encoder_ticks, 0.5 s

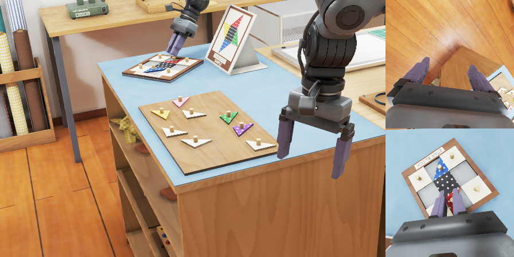R joints 34 72 -120 55 34 21 -84, 317 -664 55, 58 16 -80, 26 -96 0, 18. L joints 16 73 -35 102 -67 -21 -42, 388 455 179, 13 -2 -99, 55 -83 9, 94. Torso joints 665. Base. Camera 815 1188 653, -26 -86 -43, -95 32 -7
2436,2868,685,2674,2433,2285,1091,18,2225,2874,1645,3206,1289,1810,1570,94,665,0,0,2048

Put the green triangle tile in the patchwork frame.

2563,2977,696,3032,2279,2035,991,36,2225,2874,1645,3207,1288,1810,1570,94,665,0,0,2048
